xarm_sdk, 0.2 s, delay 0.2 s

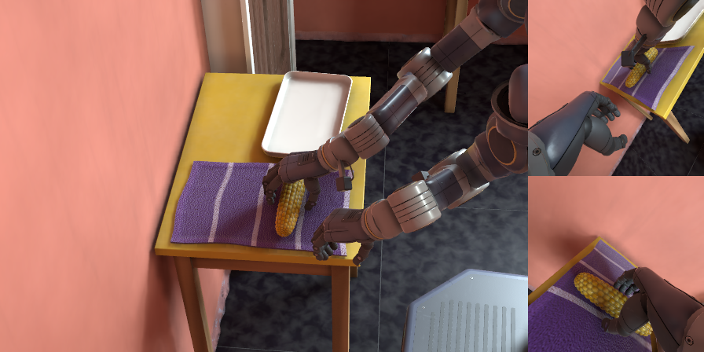R 505 72 768, 21 1 -98, 98 7 21, 62, tips 15 8 124, 21 86 125, 4 85 125, -13 85 122, -27 85 109. L 363 259 848, 9 1 -100, -93 36 -8, 36, tips 15 -21 124, 21 -72 125, 4 -72 125, -12 -73 122, -28 -75 109. Base. Camera 224 1228 2008, 20 -69 -70, -97 -21 -7
right.set_servo_cartesian([505.0, 72.0, 767.7, 168.0, 0.2, 94.1])
right.set_gripper_position(553)
right.move_thumb(15.4, 7.9, 123.9)
right.move_index(21.0, 85.7, 125.2)
right.move_middle(3.9, 85.1, 124.9)
right.move_ring(-12.6, 85.0, 121.6)
right.move_little(-27.2, 85.1, 109.3)
left.set_servo_cartesian([362.9, 258.6, 848.4, -175.5, 2.2, -111.1])
left.set_gripper_position(319)
left.move_thumb(15.0, -21.4, 124.3)
left.move_index(21.0, -72.4, 125.2)
left.move_middle(4.2, -72.5, 125.2)
left.move_ring(-12.4, -72.8, 121.7)
left.move_little(-27.9, -75.1, 108.9)
base.move(0.0, 0.0, 0.0)

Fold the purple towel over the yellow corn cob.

right.set_servo_cartesian([504.7, 71.4, 783.7, 168.0, 0.2, 94.1])
right.set_gripper_position(557)
right.move_thumb(15.5, 7.8, 123.8)
right.move_index(21.0, 86.1, 124.9)
right.move_middle(4.0, 86.3, 124.8)
right.move_ring(-12.6, 85.5, 121.6)
right.move_little(-27.2, 88.1, 109.3)
left.set_servo_cartesian([362.8, 258.0, 847.9, -175.5, 2.2, -111.1])
left.set_gripper_position(323)
left.move_thumb(15.1, -21.1, 124.3)
left.move_index(20.9, -71.6, 125.5)
left.move_middle(4.2, -72.7, 125.2)
left.move_ring(-12.5, -73.2, 121.7)
left.move_little(-27.9, -74.9, 108.9)
base.move(-0.1, 0.0, 0.0)
